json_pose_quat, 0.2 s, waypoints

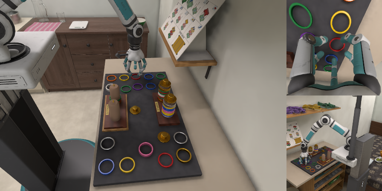R 530 276 893, 0 -1 -100, 67 74 -1, 66, tips 0 -41 147, 39 -13 146, 24 33 146, -24 33 146, -39 -13 147. Base. Camera 473 -573 1464, 10 73 -67, 99 -11 3
{"arm": {"position": [0.530, 0.276, 0.893], "rotation": [0.000, 0.358, 0.934, -0.005], "gripper": 0.066, "thumb": [0.000, -0.041, 0.147], "index": [0.039, -0.013, 0.146], "middle": [0.024, 0.033, 0.146], "ring": [-0.024, 0.033, 0.146], "little": [-0.039, -0.013, 0.147]}, "base": [0.000, 0.000, 0.000]}

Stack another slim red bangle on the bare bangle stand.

{"arm": {"position": [0.535, 0.285, 0.888], "rotation": [0.001, 0.361, 0.933, -0.002], "middle": [0.024, 0.034, 0.146]}}
